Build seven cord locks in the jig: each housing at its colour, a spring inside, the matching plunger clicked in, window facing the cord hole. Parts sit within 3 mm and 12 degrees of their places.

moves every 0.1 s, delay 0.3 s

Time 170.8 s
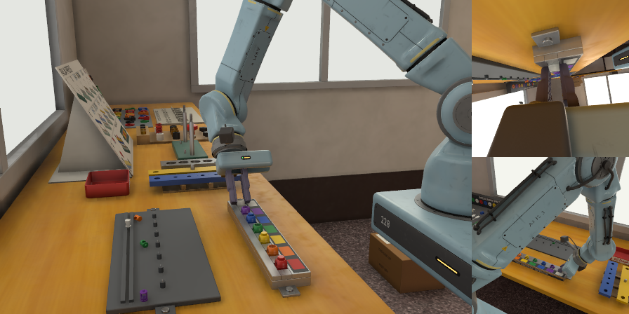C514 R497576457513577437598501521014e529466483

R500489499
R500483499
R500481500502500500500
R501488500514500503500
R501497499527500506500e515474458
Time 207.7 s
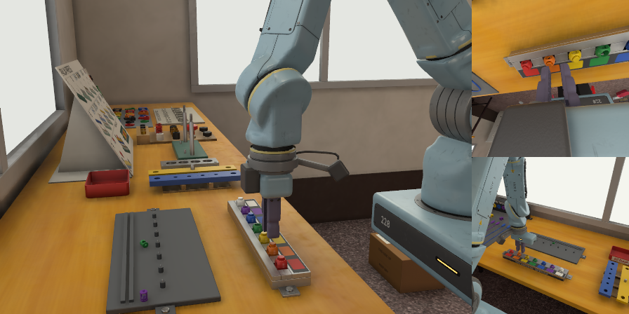C514 R509571408500600500479500598015e542450433

R500509500
R500509500
R500510500
R501504500501499499500
R501498500
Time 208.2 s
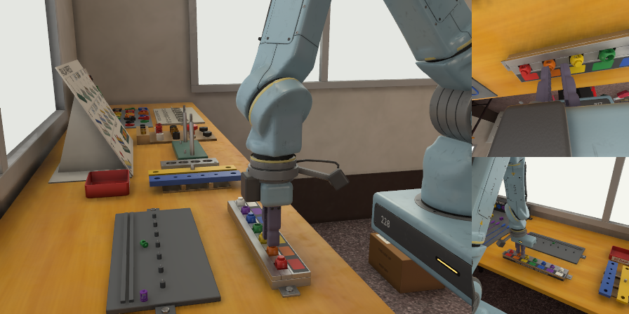C514 R510574408499600499480500598015e540452432

R501497496
R502498493
R501502495
R500504499
R499503500
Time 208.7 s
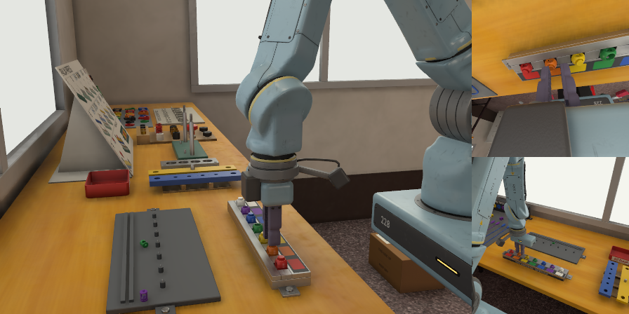C514 R510573407500600500479500598015e541452432

hold
hold
R500500500500500500485
hold
hold
hold
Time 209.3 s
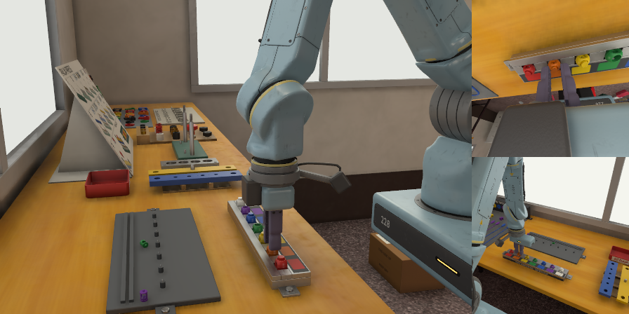C514 R510575406500600500479500598015e540452430

hold
hold
R500499500
R500497500
hold
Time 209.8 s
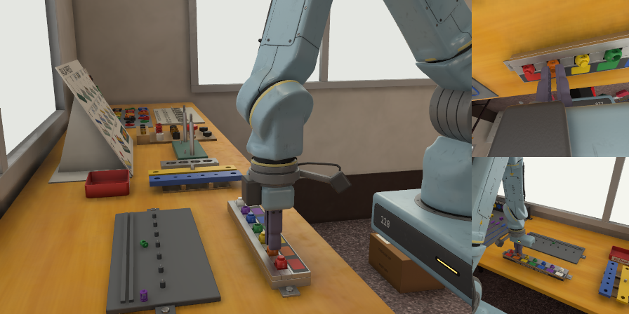C514 R510575406500600500479500598008e540452430

R500499500
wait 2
R500501501
R500503501
hold
R500502500500500500510
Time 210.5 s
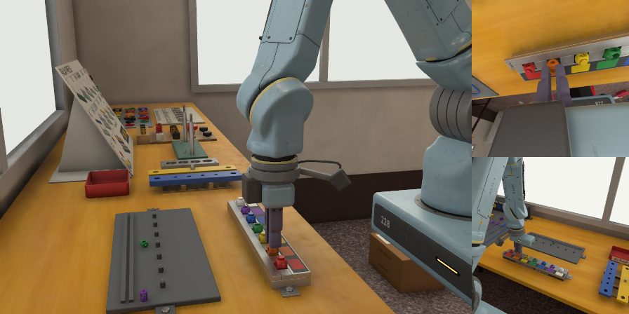C514 R510574406500600500479500598008e541452431

R500501500500500500507
hold
hold
R500499500
R500497500
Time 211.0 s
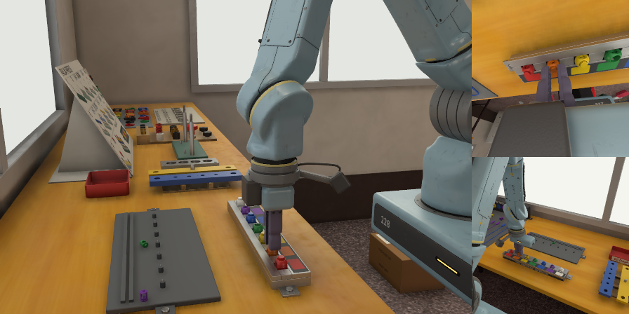C514 R510575407500600500479500598015e540452430

R499494499500501499500
R492492494501505494500
R482491489502510488500
R471493482502513484500
R463495477501516482500
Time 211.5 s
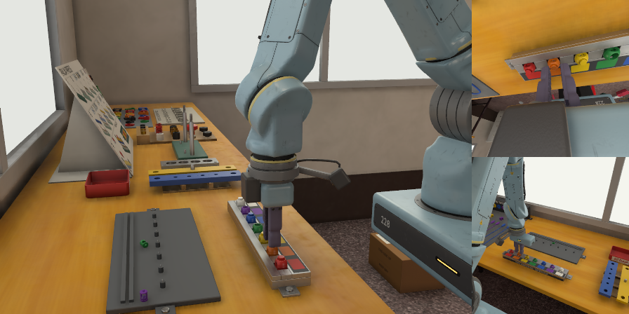C514 R510573406502600500480500598015e540452431

R460498475500516481500
R461499476499516481500
R463500477498515482500
R464502478497515483500
R464503478496515483500
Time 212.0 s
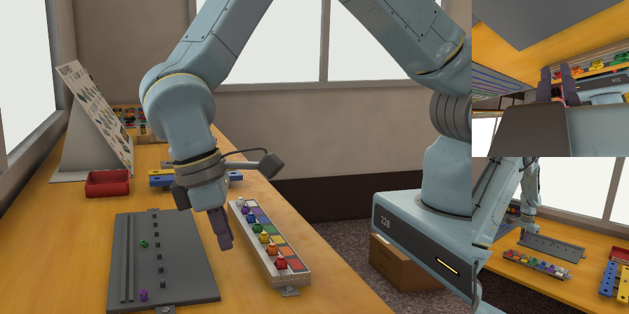C514 R490569394536593496510500599015e522469430

R467505480495515483500
R471506482494515483500
R477508486494514484500
R485508491495512487500
R493505495496507493500
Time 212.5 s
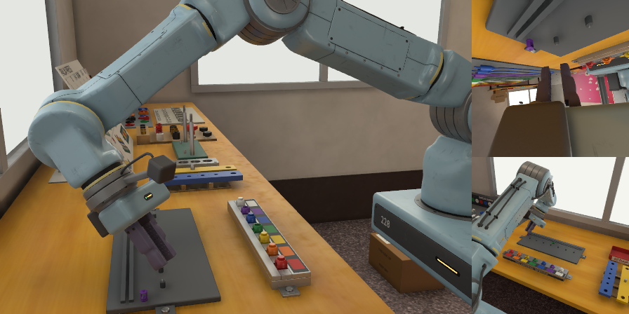C514 R471570383560576475538501593015e506497428

hold
hold
hold
hold
R500501500
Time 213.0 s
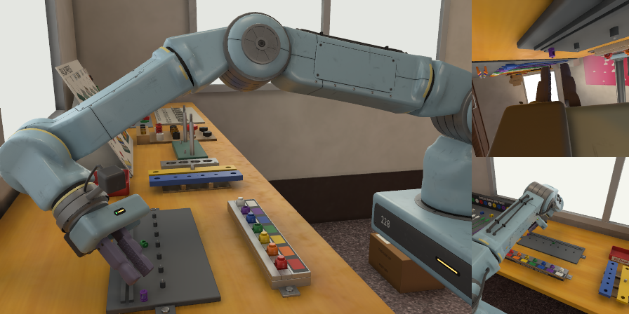C514 R467572380565567464547501588015e503508429

R500504500
R500508500
R500513500
R500515500
R500510500
hold
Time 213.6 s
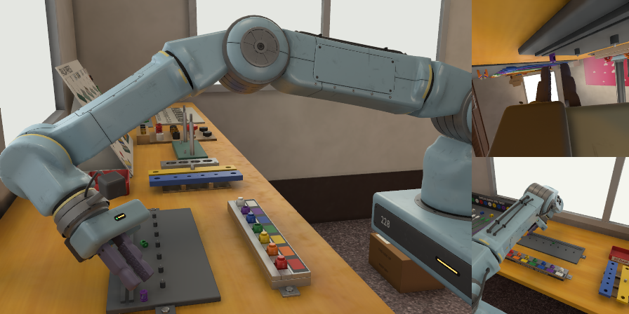C514 R467575380565567464547501588015e503509429

hold
R499502500501500500485
hold
hold
hold
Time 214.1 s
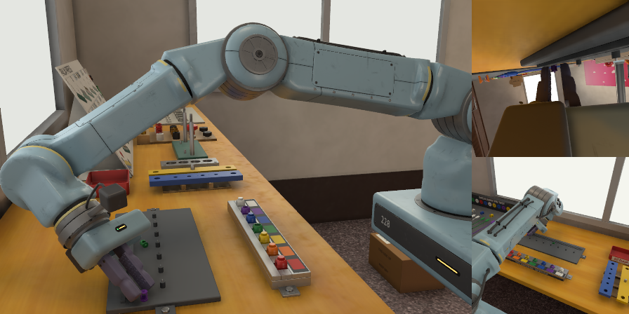C514 R467578380565567464547501588014e502512428

R500502501
hold
hold
hold
R500498501
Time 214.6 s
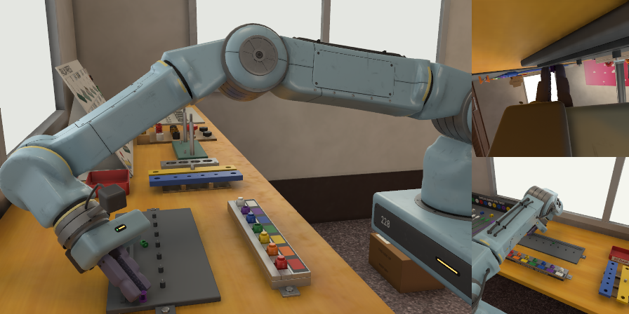C514 R467578380565567464547500588008e502512428

R500494502502500502500
R502490508508502509500
R506490515515504516500
R509492522519505521500
R510495527521505523500
R511497531521505524500
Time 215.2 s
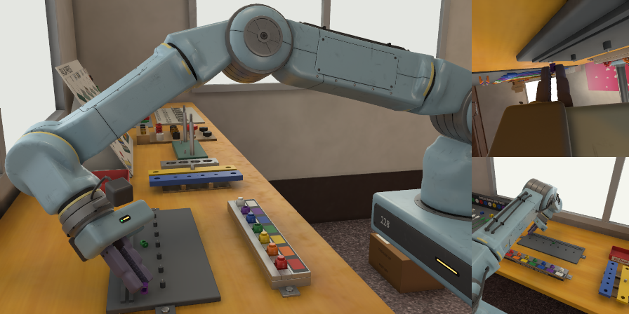C514 R468575382558575469549497587008e504505429

R512498533522506526500
R512500533521506526500
R510501528519506525500
R509502524517506524500
R508502521516505524500
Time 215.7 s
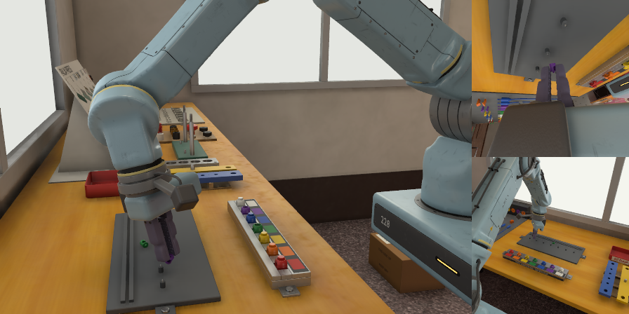C514 R474573398517599499562490578008e521473423

R506504517515505523500e532500455
R504506511514505521500e529509453
R502507506509503514500e519512464
R501507501
R500507500
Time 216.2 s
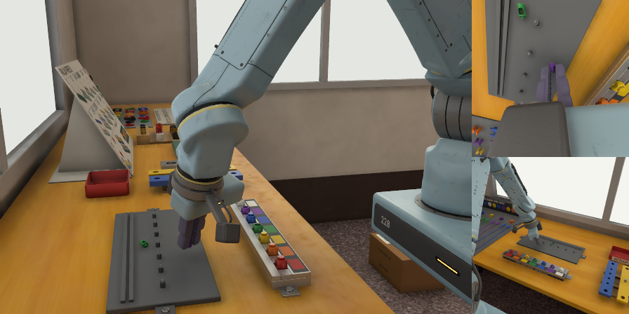C514 R479575411473591531574499567008e543465399

R499506500
hold
hold
hold
R500500500500500500510
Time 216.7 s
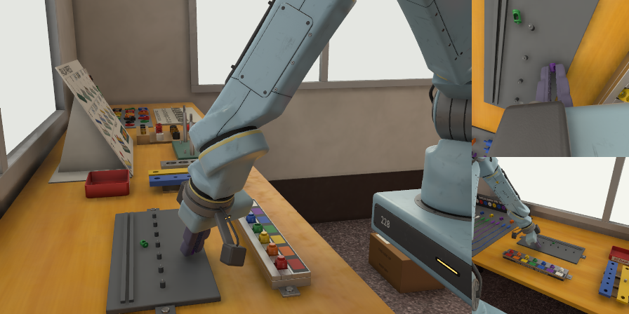C514 R479578411469589534575501567008e544468394

R500500500500500500507
hold
hold
R500498499
R499492499
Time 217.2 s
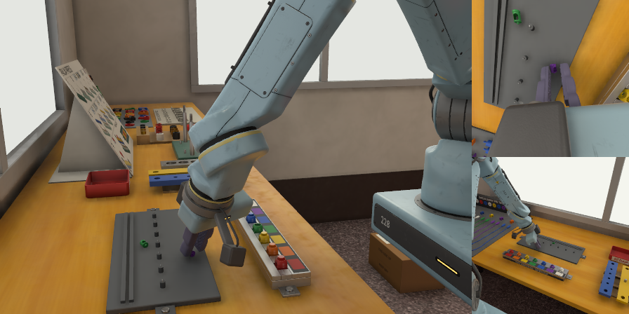C514 R479578411469589534575501567015e544468394

R499489499497500498500
R500493501490500491500e486485535
R500497501484500484500e475485551
R499498501480500482500e471490555
R499499500479500482500e473497551
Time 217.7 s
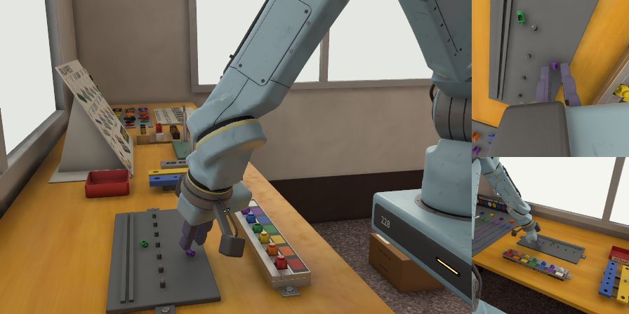C514 R479575410471590531574501567015e544466396

R499499500479500481500e474504546
R498499500476500478500e471512542
R498499500473500475500
R498500500470500473500
R498501500470500473500
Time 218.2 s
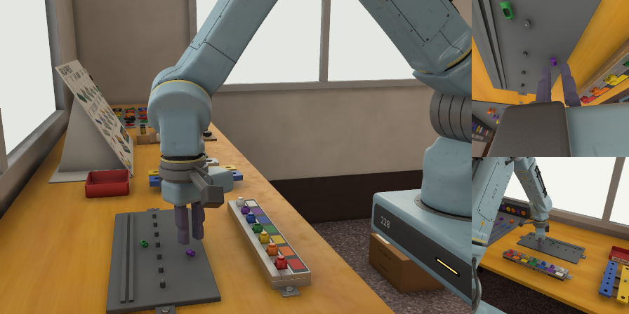C514 R478574411504600496575500566015e531463423

R499501499472500475500
R499501500476500479500
R500500500485500487500
hold
hold
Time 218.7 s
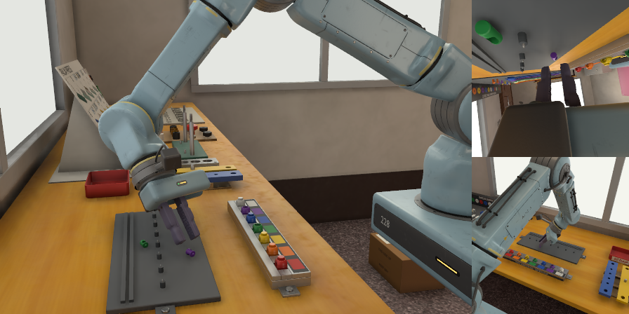C514 R477574411548570447574500567015e510483451

hold
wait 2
R501501501500501500500
R503503501500502500500
R502504501
R500506500
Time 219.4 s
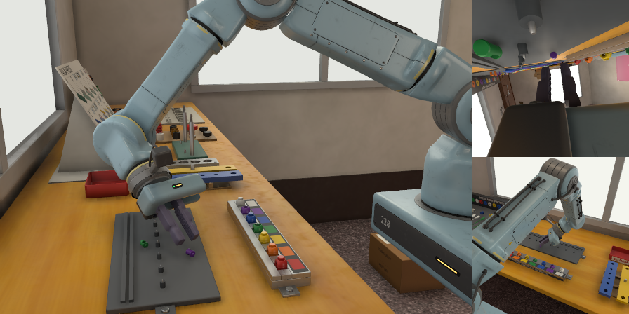C514 R478574411551565443574500567015e509485453

R500509500
R500510500
R500506500
R500502500
hold
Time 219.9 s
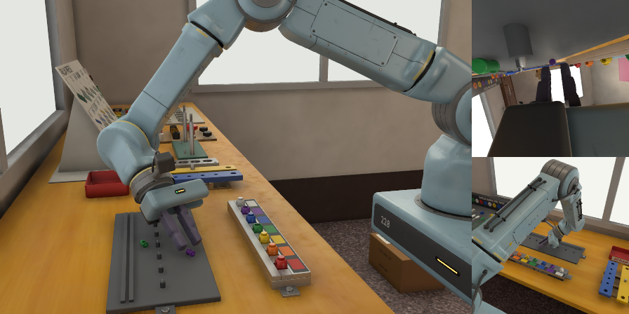C514 R478578411550565442575500566015e508487453

R500500500500500500485
hold
hold
hold
hold
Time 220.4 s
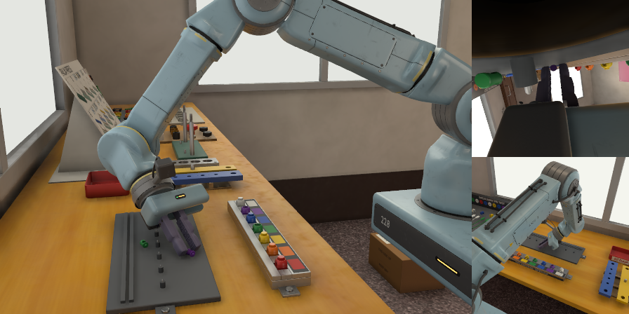C514 R478579411550565442575500566009e508488453

hold
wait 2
R500496500
R500493500499499501500
R502491503495492508500
R504492506490483516500
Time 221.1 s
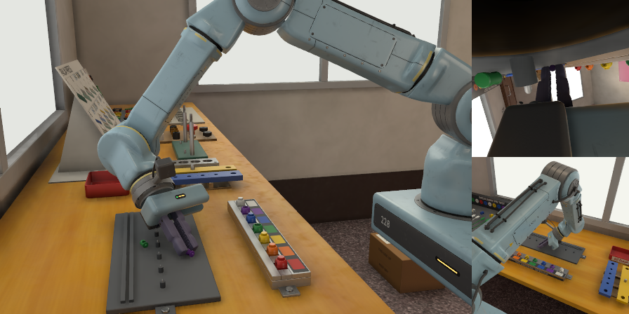C514 R478578411550565442575500566008e508487453

R507492512486476522500
R509493516484471524500
R510493518484469525500
R510494518484469525500
R511495518484469524500
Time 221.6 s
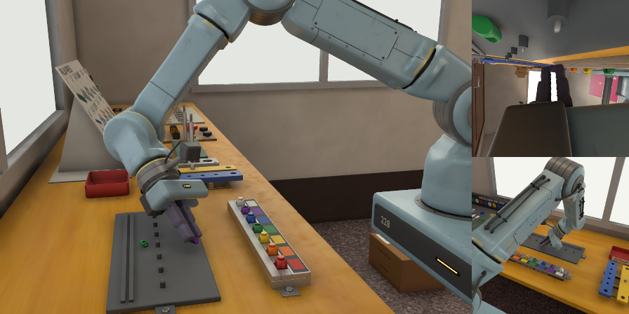C514 R481574415549568445551529581008e511483458

R511495518484468523500
R511496518485467522500
R510496519485466522500
R511496519485466522500
R511497518485465521500
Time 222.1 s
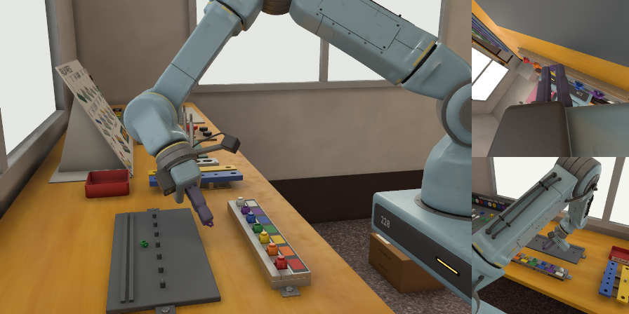C514 R487571425546575453479561576008e516478471

R511498518485465520500
R510498518485465519500
R511498519486465518500
R511498519486463518500
R511499519487463518500
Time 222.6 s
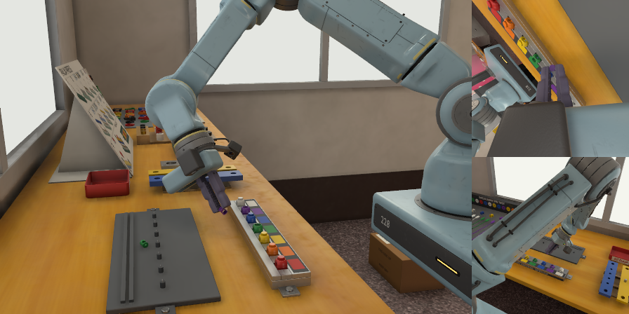C514 R492570435543581461419554524008e522475484

R511500518487463517500
R510501517487462516500
R509502515488463514500
R506503511490467512500
R504504507492472510500
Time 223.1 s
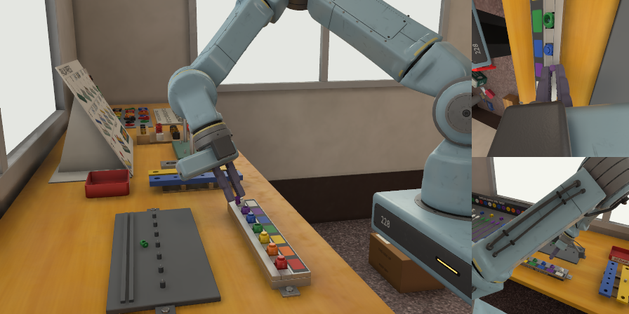C514 R499569446539587470418518445008e531474498

R502505503495484506500
R500505501498495502500
R500503500
R500501499500500500500
hold
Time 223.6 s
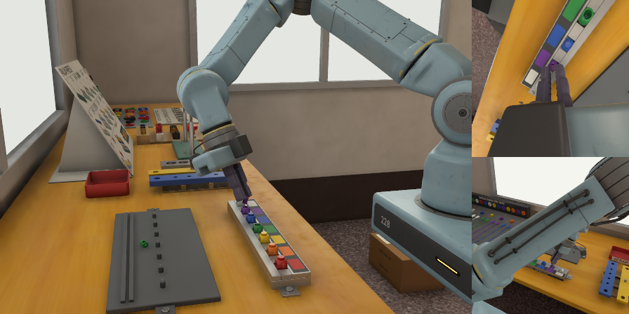C514 R501572450537589475445499416008e532476503

hold
R500501501501500500500
R501502502
R501503502501500500500
hold
R500502500
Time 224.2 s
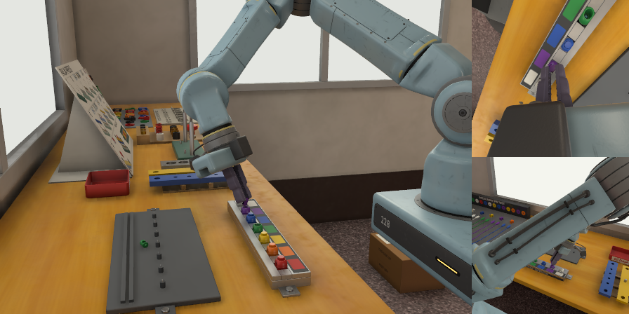C514 R501572450537590475445500416008e532477503

R500502500500500499500
R500502500497500495500
R500502500494500491500
R499503501492500487500
R499503500491500486500
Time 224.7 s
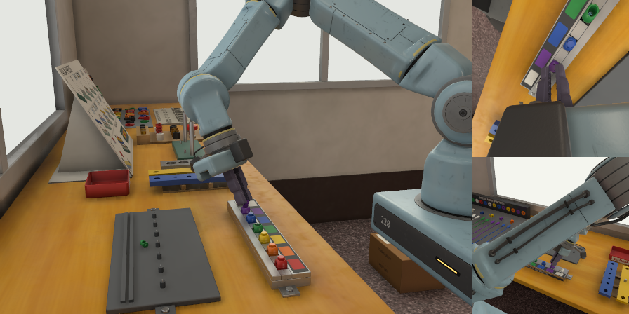C514 R501573450538589476445501416008e531478503

R499502500494500490500
hold
hold
R500500500500500501510
R500500500500500500507
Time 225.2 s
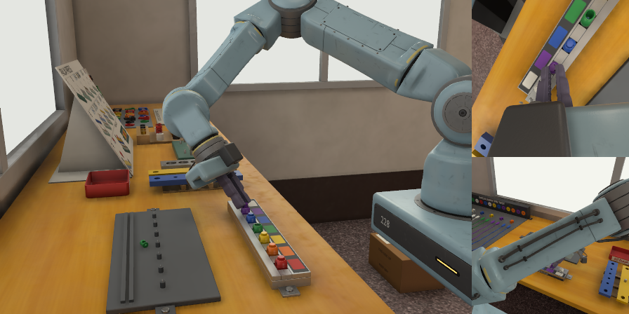C514 R501574450554577465445501416008e527488507

R500500500500500500500
hold
R500499500
R500496500
R501493501501502500500
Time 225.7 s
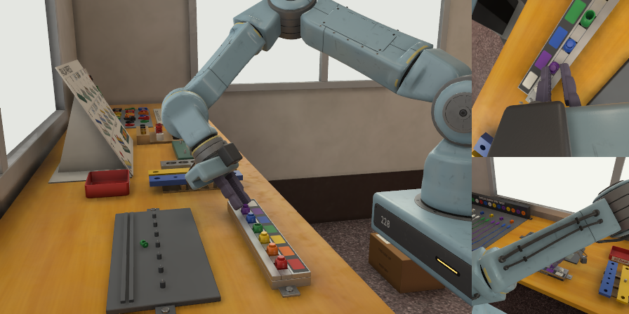C514 R501574450554576465445501416015e527488506

R501494501508510499500
R500497500517519498500
R500499499523527498500
R500499499525532498500
R500498500525536498500
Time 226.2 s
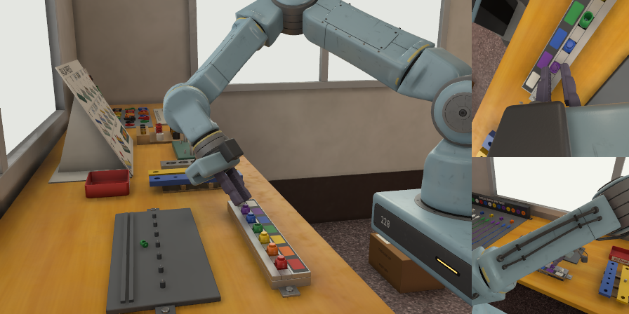C514 R501572451551579466437508423015e529482504

R500498499524537499500
R500499500522537501500
R499499499520538502500
R499498499519539503500
R500498499518540503500
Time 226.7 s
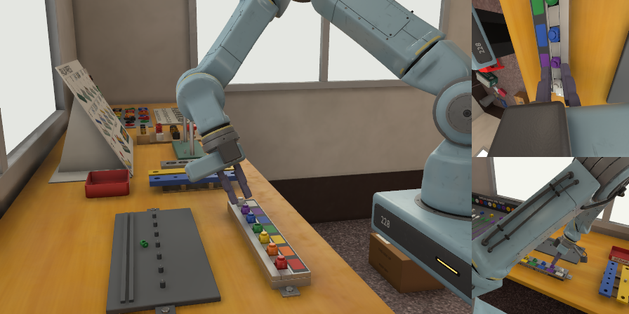C514 R501571450536590477407533485015e532466489

R500499499516540504500
R500500499515542505500
R500500499513541506500
R499500500511541507500
R500500500509537508500
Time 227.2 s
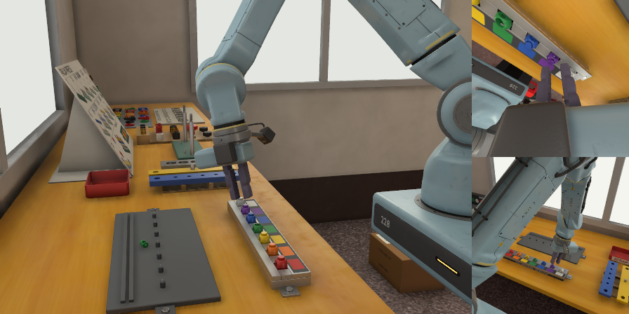C514 R501571450517598489424520562015e537454470

R500500500507531507500
R500500499503517504500
R499500500501506501500
hold
hold
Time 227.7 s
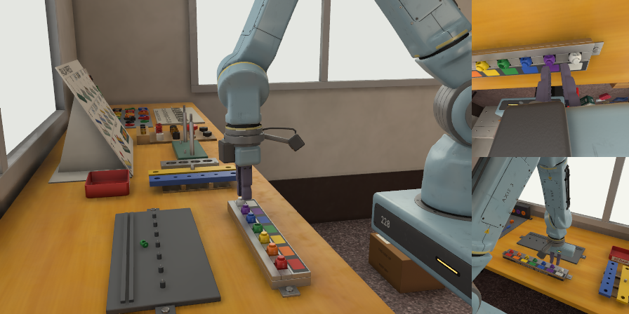C514 R501571449501600499474501597015e540450457

R501505500
R501509501
R500510500
R500509500
R500509500
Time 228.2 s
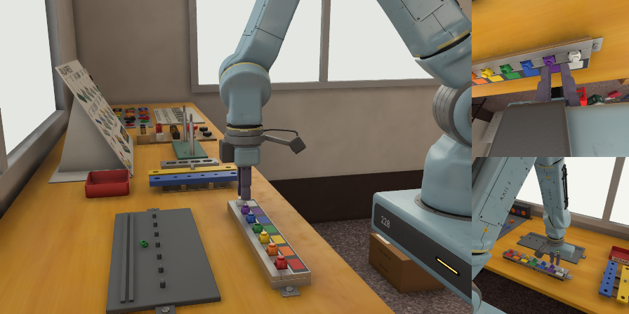C514 R501572449500600500480500598015e540450455

R500510500
R500504500
R500498499
R501497496
R502498493
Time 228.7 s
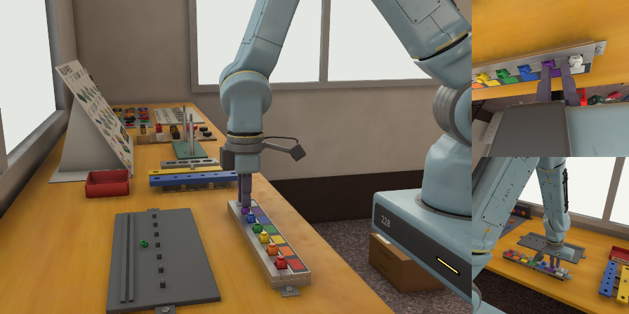C514 R501574450499600500480500598015e538451455

R501502495
R500504499
R500503500
R500501500
hold
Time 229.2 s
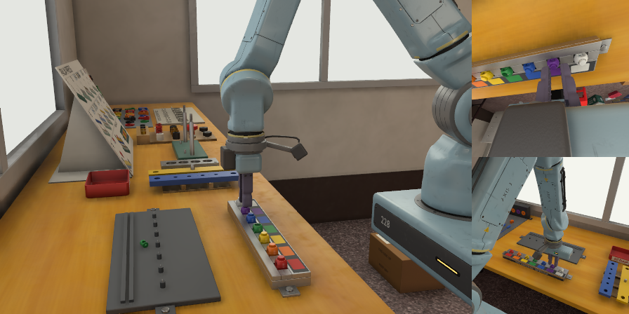C514 R501574448500600500479500598015e538451454

R500500500500500500485
hold
hold
hold
hold
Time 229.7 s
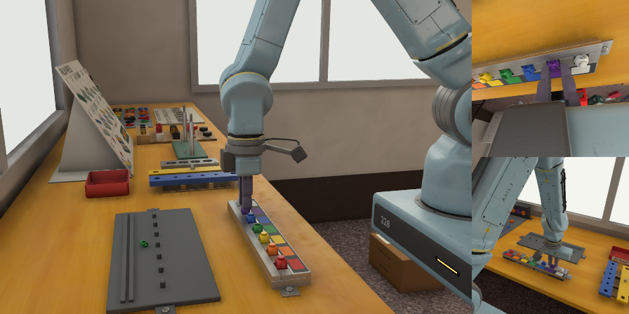C514 R501575448500600500479500598013e538451454

R500498500
R500497500
hold
hold
hold
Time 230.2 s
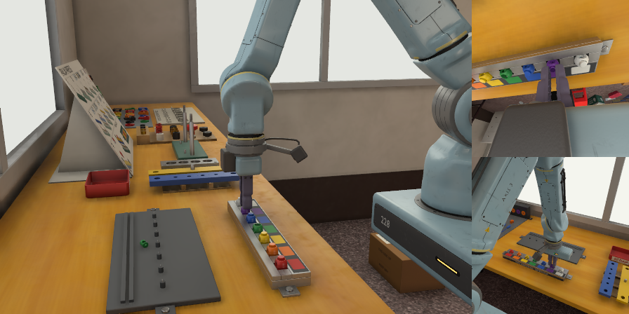C514 R501574448500600500479500598008e538451454

R500501500
R500503501
hold
R500501500500500500510
R500500500500500500507
hold
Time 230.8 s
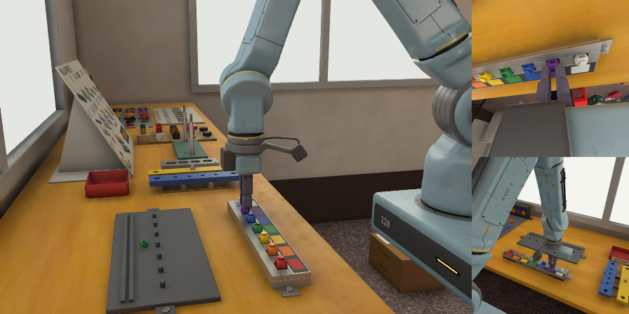C514 R501574448500600500479500598008e538451454

hold
hold
R500497500
R499494498500500500503
R492492493500497500500
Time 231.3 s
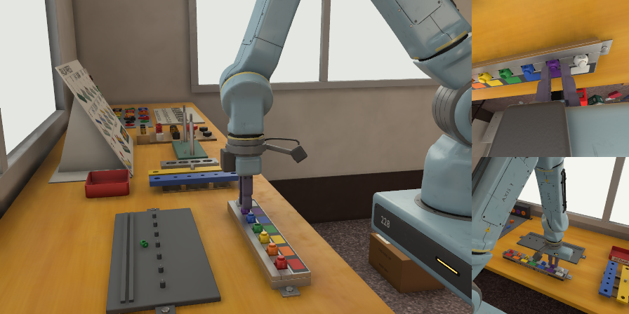C514 R501575448500600500479500598015e538451454

R484493487500494500500e498502499
R474495479500493500500e491507496
R466497473500492500500
R461500470500491500500
R461502470500491500500
